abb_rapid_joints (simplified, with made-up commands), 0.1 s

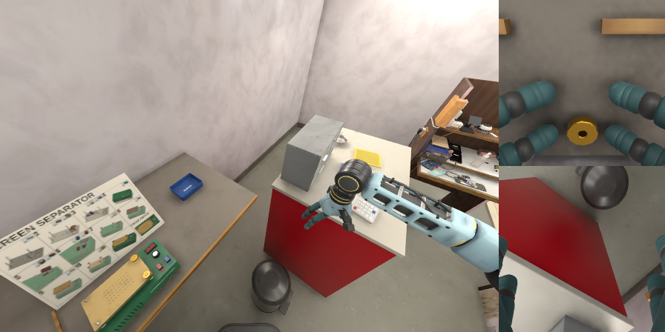R joints 47 61 -56 115 70 -94 -42, 418 -256 255, 0 0 -100, 0 100 0, 112, tips 19 -66 131, 19 66 131, -19 66 131, -19 -66 131. L joints -26 32 66 42 41 -67 -31, 2 671 -4, 2 -1 -100, -61 -79 0, 34, tips 19 25 109, 19 -25 109, -19 -25 110, -19 25 110. Torso joints 920. Base. Head 0 43. Camera 134 1 776, 73 0 -68, 0 -100 0
T_ROB_R: MoveAbsJ [46.8,60.9,-55.8,115.5,70.2,-93.8,-42.4], v10, fine, tool0;
T_ROB_R: g_MoveTo 111.7;
T_ROB_R: Set_thumb [18.6,-65.9,131.1];
T_ROB_R: Set_index [18.6,65.8,131.2];
T_ROB_R: Set_middle [-18.6,65.8,131.2];
T_ROB_R: Set_ring [-18.6,-65.8,131.2];
T_ROB_L: MoveAbsJ [-26.1,31.9,66.2,41.9,41.5,-67.2,-31.3], v10, fine, tool0;
T_ROB_L: g_MoveTo 33.8;
T_ROB_L: Set_thumb [18.6,25.0,109.4];
T_ROB_L: Set_index [18.6,-25.0,109.2];
T_ROB_L: Set_middle [-18.6,-25.4,109.6];
T_ROB_L: Set_ring [-18.6,25.5,109.8];
Set_torso [920.5];
Set_base [0.0,0.0,0.0];
Set_head [0.0,43.0];

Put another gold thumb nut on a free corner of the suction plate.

T_ROB_R: Set_thumb [18.6,-65.8,131.2];
T_ROB_R: Set_index [18.6,65.7,131.2];
T_ROB_R: Set_middle [-18.6,65.7,131.2];
T_ROB_R: Set_ring [-18.6,-65.7,131.2];
T_ROB_L: MoveAbsJ [-25.4,32.6,66.0,39.9,41.5,-66.3,-32.1], v80, fine, tool0;
T_ROB_L: g_MoveTo 33.9;
T_ROB_L: Set_thumb [18.6,24.7,109.5];
T_ROB_L: Set_index [18.6,-24.8,109.0];
T_ROB_L: Set_middle [-18.6,-26.1,109.1];
T_ROB_L: Set_ring [-18.6,25.8,109.2];
